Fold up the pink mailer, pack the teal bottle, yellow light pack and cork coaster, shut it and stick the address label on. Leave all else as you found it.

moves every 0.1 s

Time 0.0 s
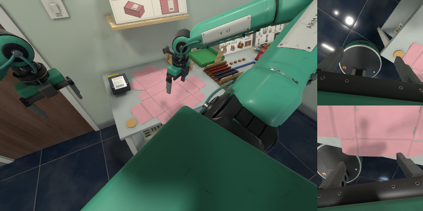C551 R524606365500600500567500574110e605512341 L415589319500600500567500574110e371553239 E452551

R500499499 L500499499
B500498499
B499491498
R501499499 L501499499 B498482496
B497473493
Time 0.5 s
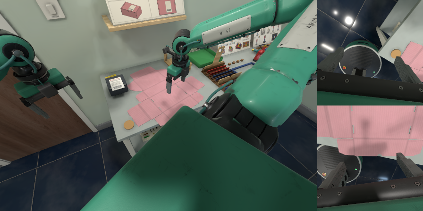C551 R524605365501600500567500574110e604512341 L415589320501600500567500574110e371553238 E452551

B496465490
B495458489
B495451488
B494445486
B493440484
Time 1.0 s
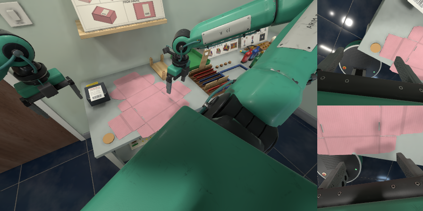C551 R524606365500600500567500574110e602512340 L415589319500600500567500574110e369553236 E452551

B493437484
B493433483
B492432482
B492433482
B493434483
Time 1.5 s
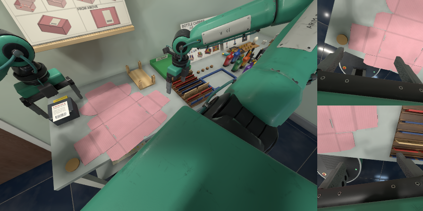C551 R524606365500600500567500574110e601512339 L415589319500600500567500574110e368553235 E452551

B493437484
B493441485
B494444485
B495451487
B495457489
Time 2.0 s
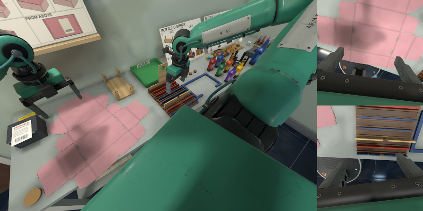C551 R523606364500600500567500574110e602512339 L414589319500600500567500574110e369553236 E452551

B496464491
B497472492
B498481495
B499490497
hold
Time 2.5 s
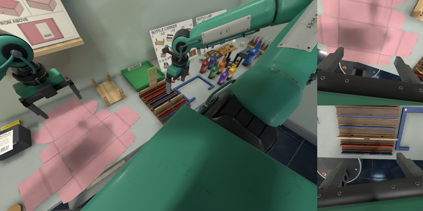C551 R523606364500600500567500574110e604512341 L414589319500600500567500574110e370553238 E452551

hold
hold
hold
hold
hold
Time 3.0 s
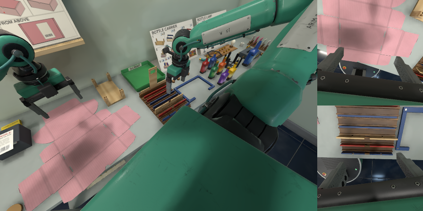C551 R524606365500600500567500574110e604512341 L415589319500600500567500574110e371553239 E452551

hold
hold
hold
R501500499e499499504 L501500499e500499501
Re498497506 Le500497501
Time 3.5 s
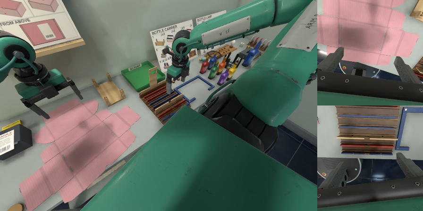C551 R524607365500600500567500574110e605513341 L415591319500600500567500574110e371554239 E452551

Re497496508 Le500495500
R500500498e497496509 Le500495500
R500500498e497495510 Le500494499
Re497494510 Le500493499
Re497494510 Le500491499
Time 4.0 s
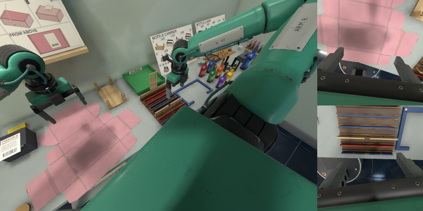C551 R524616365500600500567500575110e603518345 L415599319500600500567500574110e371559238 E452551

Re497495510 L500500498e500492499
Re498495510 Le500492499
Re498496510 Le500492500
R501499498e498497509 Le501491500
Re499498509 Le501491500
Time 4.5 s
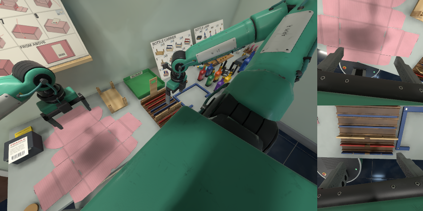C551 R524627364500600500567500575110e602525350 L415610319500600500567500574110e371565237 E452551

Re499498508 Le501492500
Re499500507 Le501493500
Re500501505 Le501495500
R500498498 L500498499
Re500501502 Le501498501
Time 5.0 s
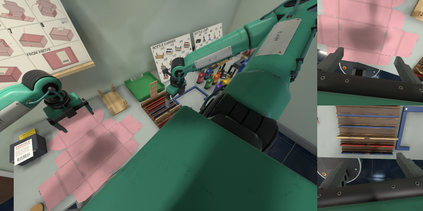C551 R524633364500600500567500575110e602530353 L415616319500600500567500574110e371567237 E452551

L500498498
hold
hold
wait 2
L502499499500500499500
L505500499501498497500
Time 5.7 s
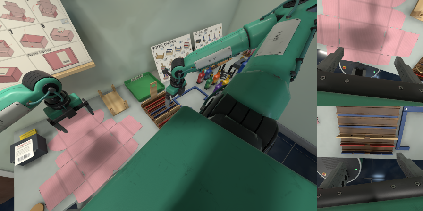C551 R524633364500600500567500574110e602530353 L415617319501600500567500574110e371568237 E452551

L510501499502496494500e499504497
L515501499502494491500e499501498
L520500500503492488500e498505495
L525498501503490484500e498508494
L529496501503488481500e498508494
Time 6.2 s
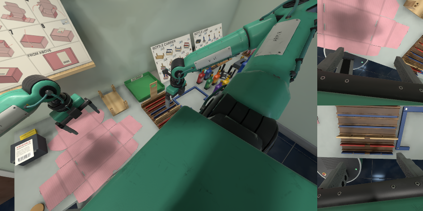C551 R524634364500600500567500574110e602530353 L425618320520598505555484582110e370571234 E452551

L533493501502485478500e497508492
L536489501500482475500e497510491
L537483502499480472500e497513489
L536477503497478468500e496514486
L533470504494476465500e496514485
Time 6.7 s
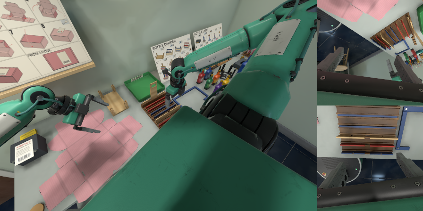C551 R524634364500600500567500574110e602530353 L442612321556581517516469594110e367576228 E452551

L529464505491474463500e496515483
L522459507488473461500e497516483
L513455509485473458500e497516482
L503453512482472455500e497517480
L491453513479472452500e498518479
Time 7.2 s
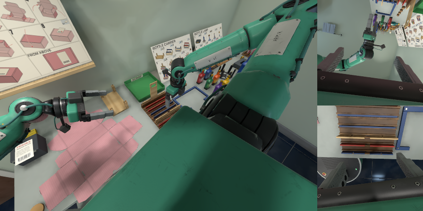C551 R524634365500600500567500574110e602530353 L454590326585532542454505589110e365583219 E452551

L479457514477473450500e499518479
L467465514474473448500e499518477
L457474513472474446500e500518477
L450486511472476446500
L444501508472476445500
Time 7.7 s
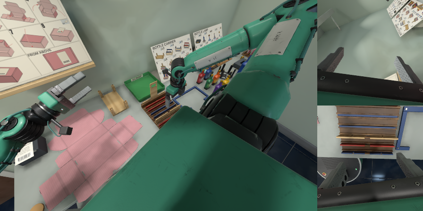C551 R524633365500600500567500574110e602530353 L435571335556486582474591533110e364590206 E452551

L441515503471475445500
L443528496471476446500
L447539488472475447500
L454549480472475449500e503512477
L462556472473475452500e502507478
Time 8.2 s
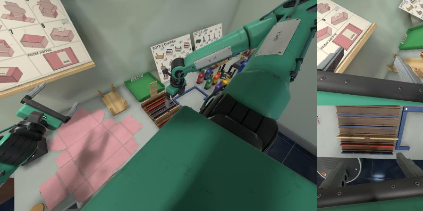C551 R524633365500600500567500574110e602530353 L405589332505509600567574490110e365597192 E452551

L471561464473474455500e503507479
L480562457473474459500e503506480
L488559450473474462500e503505481
L496554446473475466500e503505482
L502550442473476470500e504504483
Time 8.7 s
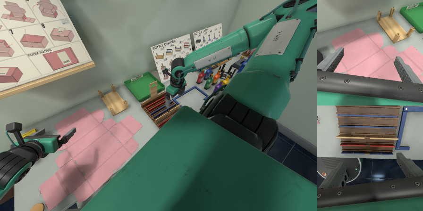C551 R524633365500600500567500574110e602530353 L395622308487562577599504514110e367601180 E452551

L507542441474477475500e503502485
L511536441475479479500
L513528443476481482500
L513521446477483485500
L513515450479485488500
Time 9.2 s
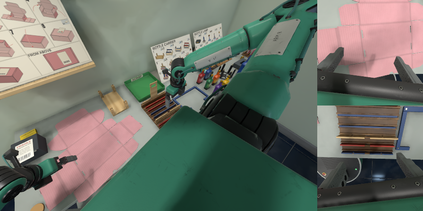C551 R524634365500600500567500574110e602530353 L400641277495593536582483555110e368602171 E452551

L512511455481487490500
L511507461484490493500
L509505467487492495500
L507503474489494496500
L506501482492496497500
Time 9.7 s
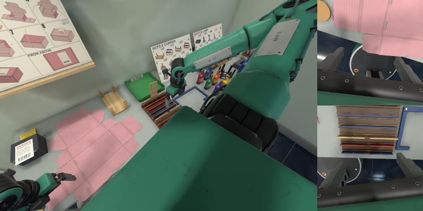C551 R524634365500600500567500574110e602530354 L406645258503600509568491573110e369602167 E452551

L504500489495497498500
L501500494
hold
L500499499
hold
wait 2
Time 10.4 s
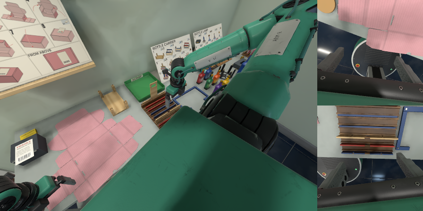C551 R524634365500600500567500574110e602530353 L406645255505600504566493575110e369601166 E452551

hold
L501499498
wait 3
R500499498
R497499496499502502500
R492500493497506504500
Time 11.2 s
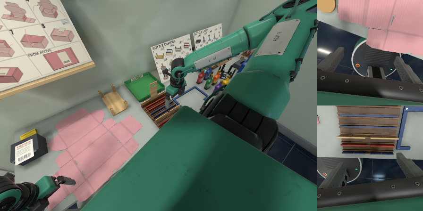C551 R523634364499600499568501574110e602530353 L407645254505600504566493575110e369601166 E452551

R488501490495510506500
R483501486493513508500
R477500483491516510500
R472498481488519512500
R467496479485523513500
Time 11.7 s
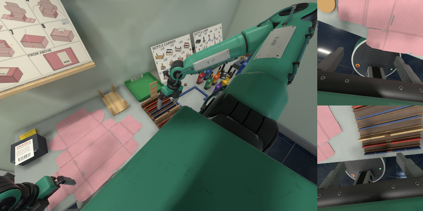C551 R512634357481597486583524551110e603536354 L407645254505600504566493575110e369601166 E452551

R463492479482527514500
R459488479479530515500
R455484480476533515500
R454480483472534514500
R452474488467536514500
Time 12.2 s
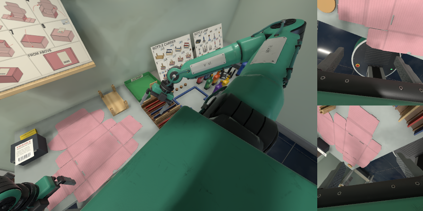C551 R488627346443577471582554481110e604546356 L407645255505600504566493575110e369601166 E452551

R453471494463538513500
R454468499459539513500
R457467505455539512500
R460469512451538511500
R464472518448537510500
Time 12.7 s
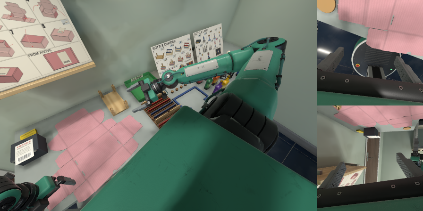C551 R464611348410537479527513405110e602561358 L407645255505600504566493575110e369601166 E452551

R469478523445537509500
R475485526444535509500
R479493526442534508500
R484503525440534507500e482529506
R488512522440533507500e480527506
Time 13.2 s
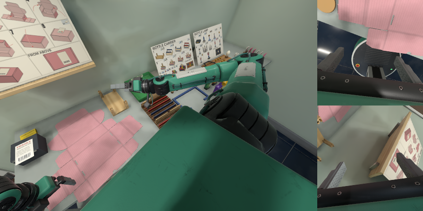C551 R450604362403520515475418448110e594577361 L407645254505600504566493575110e369601166 E452551

R491521516442532505500e479527506 Le502504501
R494528508443531503500e476525506
R497532500446531502500e476523506
R500536491449531499500e475523505
R503537483451530496500e474520505
